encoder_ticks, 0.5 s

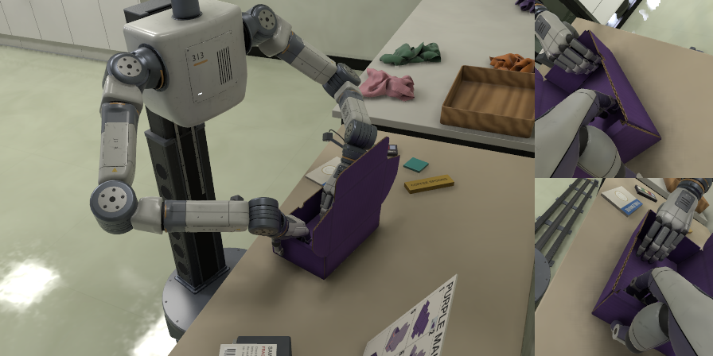R joints 50 40 -72 92 93 -62 -53, 459 -102 29, -10 -1 -100, -7 100 0, 22, tips 16 32 123, 21 69 125, 4 70 125, -12 69 121, -27 67 109. L joints 30 42 -51 103 73 -63 -50, 449 120 17, 6 1 -100, -4 100 1, 96, tips 15 12 122, 21 -105 124, 4 -107 125, -13 -107 121, -28 -103 103. Torso joints 721. Base. Camera 1185 -814 964, -60 56 -57, 71 70 -7
2620,2507,1232,3098,3109,1345,1441,22,16,32,123,21,69,125,4,70,125,-12,69,121,-27,67,109,2395,2522,1470,3214,2884,1330,1483,96,15,12,122,21,-105,124,4,-107,125,-13,-107,121,-28,-103,103,721,0,0,2048

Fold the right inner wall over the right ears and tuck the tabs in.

2619,2507,1234,3089,3114,1342,1432,2,17,45,119,21,55,122,4,61,123,-13,65,120,-27,65,109,2405,2511,1446,3194,2851,1302,1500,88,15,12,123,21,-106,124,5,-86,128,-13,-106,122,-28,-104,102,720,0,0,2048
